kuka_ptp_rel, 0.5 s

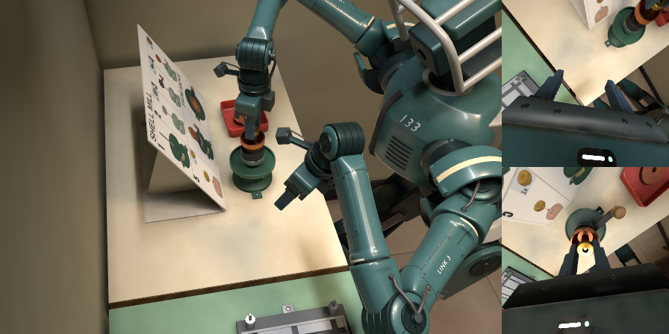R joints 123 32 -106 105 -63 86 98, 411 -103 988, 1 0 -100, -49 -87 0, 27. L joints 85 46 -50 128 -83 100 34, 368 124 1027, 27 -31 -91, -74 -68 1, 78. Torso joints 290. Base. Camera 581 836 1894, -12 -67 -73, -99 17 0

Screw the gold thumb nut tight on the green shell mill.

R: PTP_REL {A1 6.11, A2 -2.21, A3 -7.74, A4 0.03, A5 4.40, A6 -4.97, A7 52.68}
R: GRIP(13.6)
L: PTP_REL {A1 -0.16, A2 0.10, A3 -0.04, A4 0.12, A5 -0.12, A6 -0.11, A7 -0.04}
SET_torso({t1 1.0})
